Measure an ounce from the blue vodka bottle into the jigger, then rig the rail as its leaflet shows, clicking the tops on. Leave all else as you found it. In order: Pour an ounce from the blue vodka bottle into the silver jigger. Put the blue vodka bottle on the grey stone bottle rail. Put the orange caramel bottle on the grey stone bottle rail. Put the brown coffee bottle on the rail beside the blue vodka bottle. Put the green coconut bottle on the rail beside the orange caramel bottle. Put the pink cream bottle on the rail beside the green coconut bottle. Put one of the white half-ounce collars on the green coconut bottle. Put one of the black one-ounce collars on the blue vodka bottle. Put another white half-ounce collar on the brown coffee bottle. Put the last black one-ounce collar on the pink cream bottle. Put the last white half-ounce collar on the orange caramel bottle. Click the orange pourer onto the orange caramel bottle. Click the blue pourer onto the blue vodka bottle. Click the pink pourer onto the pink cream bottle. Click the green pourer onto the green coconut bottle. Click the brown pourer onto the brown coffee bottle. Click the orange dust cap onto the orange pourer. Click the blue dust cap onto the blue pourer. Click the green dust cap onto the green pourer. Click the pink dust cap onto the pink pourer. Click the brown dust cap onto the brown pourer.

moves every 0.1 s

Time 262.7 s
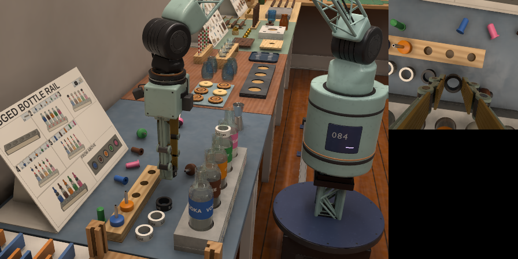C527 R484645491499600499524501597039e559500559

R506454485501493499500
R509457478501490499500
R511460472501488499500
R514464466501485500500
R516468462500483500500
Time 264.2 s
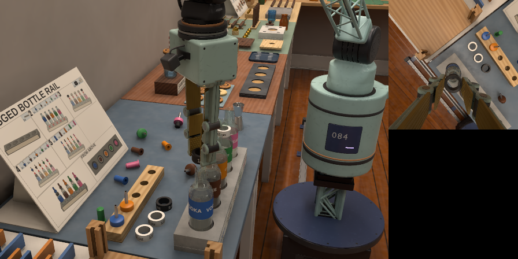C527 R505609443500600501451499587039e574508537

R500509500
hold
R500500500
hold
R500501500
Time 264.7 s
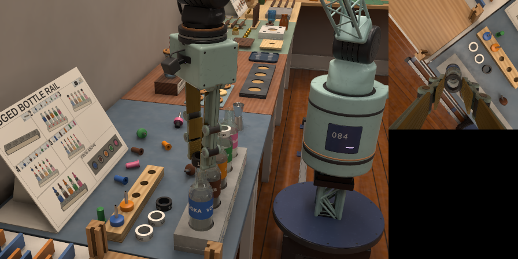C527 R504611443500600500450500587039e574508537

R500503500
R500505500
R500506500
R500506500500500501500
R500506500
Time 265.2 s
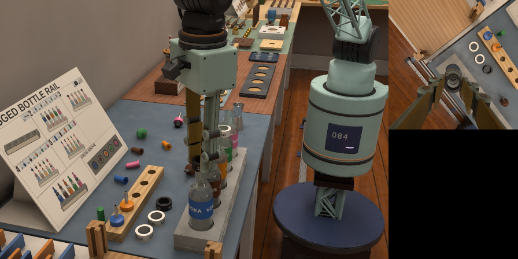C527 R504613443500600500450500587039e574508537

R500506500
R499506500
R500506500
R500506501
R500506500
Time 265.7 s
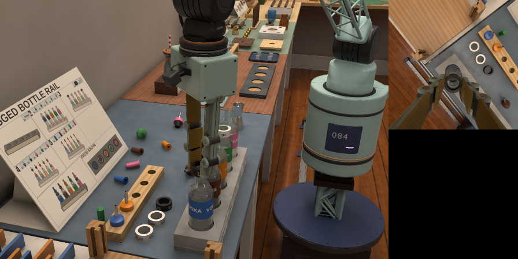C527 R504617443499600500450499587039e574509536

R499505500
R500505500
R500506500
R500506500
R500506500
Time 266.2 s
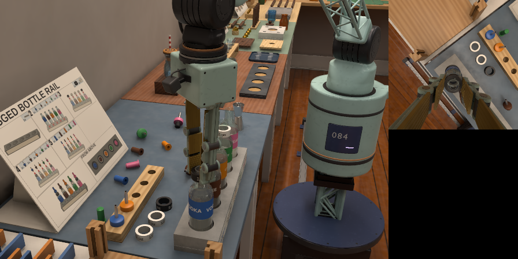C527 R504620443499600500450499587039e574510536

R500505500
R500505500
R500506500
R500506500
R500506500
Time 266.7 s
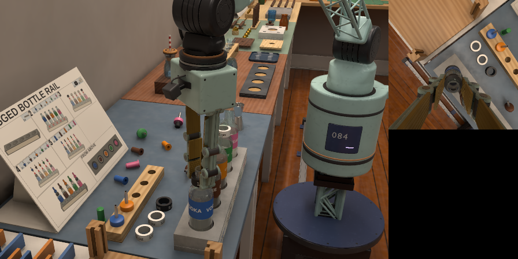C527 R504623443499600500450499587039e573510535

R500505500
R500505500
R500504500
hold
R500500500
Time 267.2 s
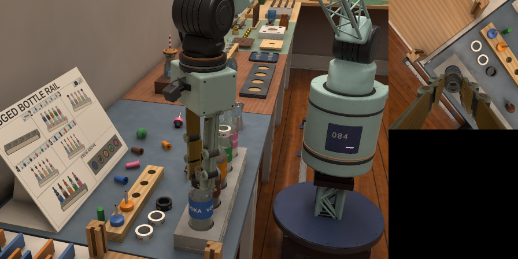C527 R504624443499600500450500587039e573511535

hold
hold
hold
hold
hold
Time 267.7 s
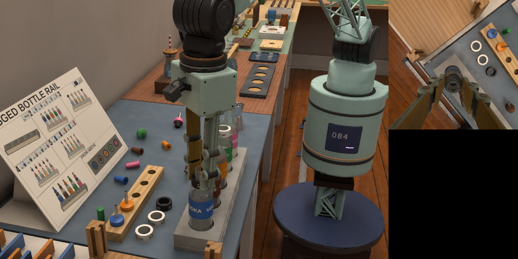C527 R504624443499600500450500587039e573511535

R500500500500500500521
hold
hold
hold
hold
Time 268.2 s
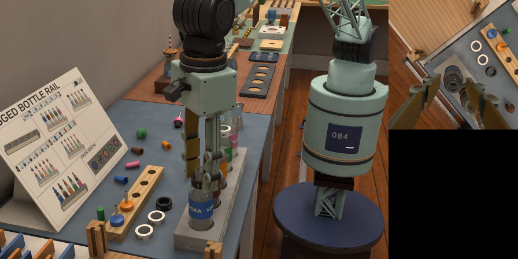C527 R504624443499600500450500587061e573511535

hold
R500497500
R500490500
R500480500
R499468501
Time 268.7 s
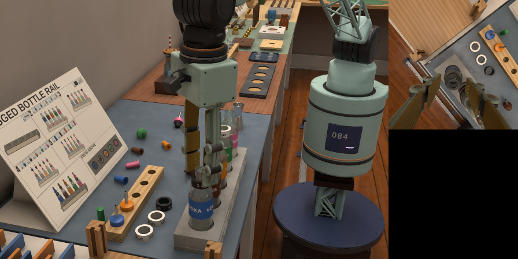C527 R504618443499600500450500587061e574509536

R493465505
R480472512
R468487518
R462504522
R460517523
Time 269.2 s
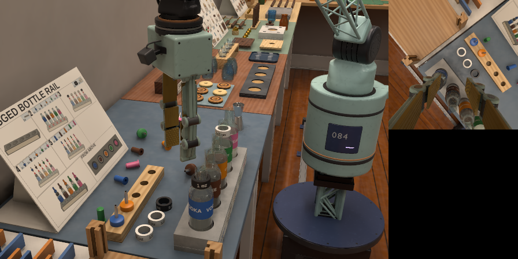C527 R491609451499600500450500587061e568509541

R462526522
R469532519
R477538514
R485543508
R493545504
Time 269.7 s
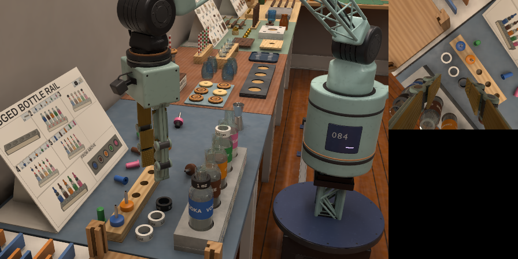C527 R478628459500600500450500587061e557518542

R498545501
R500544500
R500537500
R500528500
R500515500
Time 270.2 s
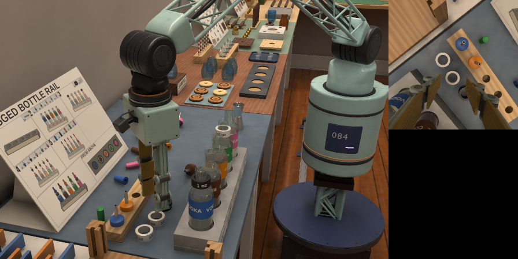C527 R477648459500600501450499587061e555524540

R501506500
R500501500
hold
hold
R500507500500500499492
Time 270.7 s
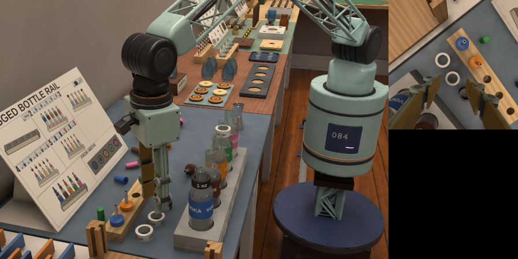C527 R477649459499600500450500587061e555524540

R501514500
R500522499
R501523499
R500522500
R500517500
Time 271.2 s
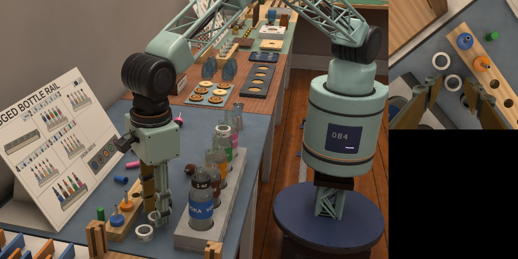C527 R478659459500600500450500587053e553529538

R500509500
hold
hold
hold
R500500500500500500475
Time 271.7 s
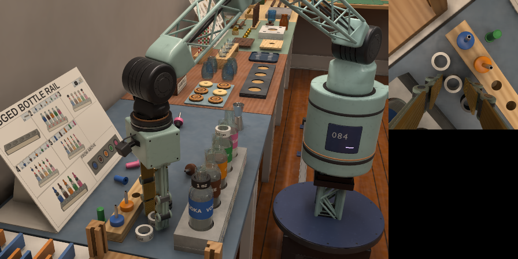C527 R478661459500600500450500587053e552530537

hold
hold
hold
hold
hold
